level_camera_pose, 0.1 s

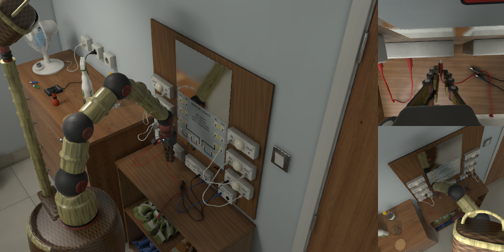R -102 1428 1606, 7 100 6, 63 0 -78, 11. Base. Camera 1513, 0 60 80, 100 0 0
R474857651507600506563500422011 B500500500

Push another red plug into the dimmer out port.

R475857652507600506562500422000
